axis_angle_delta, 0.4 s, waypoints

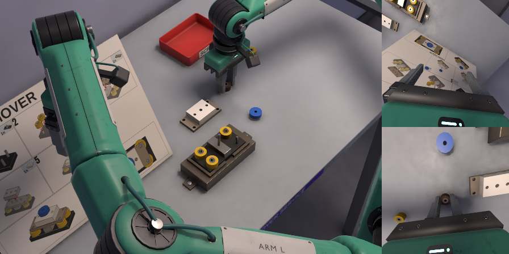R 545 -243 15, 0 0 -100, 34 94 0, 25. L 661 181 251, 0 0 -100, 0 100 0, 110. Camera 172 745 1073, 28 -59 -76, -91 -42 -1

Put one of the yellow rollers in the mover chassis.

right position: 0.0 0.1 0.0; rotation: 0.49 0.85 -0.17 0.1; gripper: 4.2
left position: 0.0 0.0 0.0; rotation: -0.29 -0.96 0.05 0.1
